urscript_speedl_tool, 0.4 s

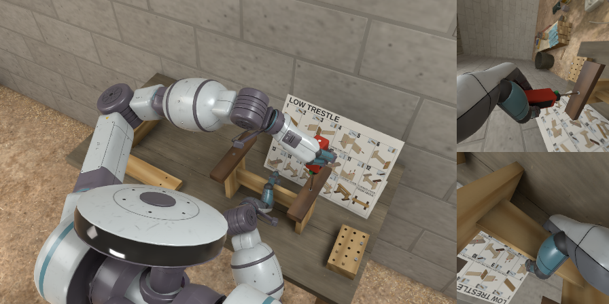R 113 1123 807, 44 -17 88, 7 99 16, 25, tips 22 29 150, 29 81 151, 7 66 151. L 206 847 701, 55 70 45, -64 1 77, 34, tips 21 -32 152, 23 -88 154, 6 -86 155. Base. Camera 1222, -3 77 64, 100 4 0

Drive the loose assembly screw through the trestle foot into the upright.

speedl(in_tool([0.000, 0.000, 0.000, 0.00, 0.00, 0.00]), a=5) # right
rq_move(235) # right
set_thumb([0.000, 0.000, 0.000]) # right
set_index([0.000, 0.000, 0.000]) # right
set_middle([0.000, 0.000, 0.000]) # right
speedl(in_tool([-0.008, -0.001, -0.006, -0.21, 0.00, -0.20]), a=5) # left
rq_move(213) # left
set_thumb([-0.003, 0.000, 0.000]) # left
set_index([-0.001, 0.002, -0.002]) # left
set_middle([0.000, 0.000, 0.000]) # left
set_base([0.000, 0.000, 0.000])
